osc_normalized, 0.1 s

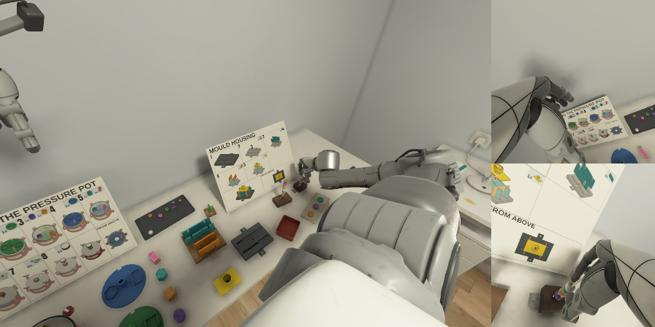R 346 -809 76, 4 -3 -100, 76 -65 5, 9, tips 17 33 122, 19 68 123, 7 48 68, -11 47 61. L 595 -83 604, 0 0 -100, -100 0 0, 104, tips 9 10 133, 25 -112 135, 6 -113 135, -11 -113 131. Base. Camera 107 -70 804, 47 -59 -66, -78 -62 0

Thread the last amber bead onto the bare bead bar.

[0.000, 0.001, 0.008, 0.000, 0.000, 0.000, 0.82, 0.000, 0.000, 0.000, 0.000, 0.000, 0.000, 0.000, -0.006, 0.013, 0.000, 0.005, 0.007, 0.000, 0.000, 0.000, 0.000, 0.000, 0.000, -1.00, 0.000, 0.000, 0.000, 0.000, 0.000, 0.000, 0.000, 0.000, 0.000, 0.000, 0.000, 0.000, 0.000, 0.000, 0.000]
